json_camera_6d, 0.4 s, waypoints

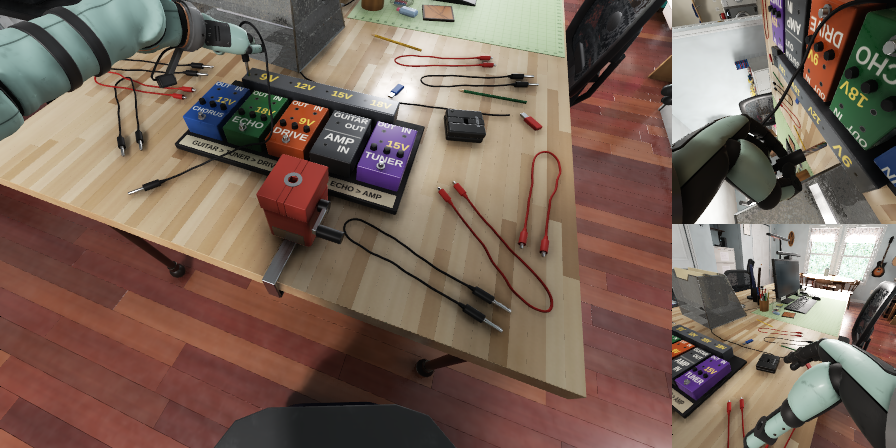R 363 -107 310, -63 27 73, 25 -82 52, 81, tips 13 -10 103, 18 89 104, 3 90 105. L -174 -333 578, 1 -38 93, -100 -2 0, 3, tips 15 -29 90, 15 -50 92, 5 -38 52. Base. Head -1 44. Camera 472, 0 -54 -84
{"right": {"position": [0.363, -0.107, 0.310], "rotation": [-0.737, -0.510, -0.444, 0.251, -0.815, 0.522], "gripper": 0.081, "thumb": [0.013, -0.010, 0.103], "index": [0.018, 0.089, 0.104], "middle": [0.003, 0.090, 0.105]}, "left": {"position": [-0.174, -0.333, 0.578], "rotation": [-0.019, 0.926, 0.378, -1.000, -0.022, 0.003], "gripper": 0.003, "thumb": [0.015, -0.029, 0.090], "index": [0.015, -0.050, 0.092], "middle": [0.005, -0.038, 0.052]}, "base": [0.000, 0.000, 0.000], "head": [-0.024, 0.769]}

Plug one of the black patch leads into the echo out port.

{"right": {"position": [0.363, -0.106, 0.310], "rotation": [-0.737, -0.510, -0.444, 0.251, -0.815, 0.522], "gripper": 0.081, "thumb": [0.013, -0.010, 0.103], "index": [0.018, 0.089, 0.104], "middle": [0.003, 0.090, 0.105]}, "left": {"position": [-0.176, -0.328, 0.583], "rotation": [-0.013, 0.916, 0.401, -1.000, -0.018, 0.009], "gripper": 0.001, "thumb": [0.015, -0.035, 0.088], "index": [0.016, -0.044, 0.089], "middle": [0.005, -0.038, 0.052]}, "base": [0.000, 0.000, 0.000], "head": [-0.024, 0.769]}
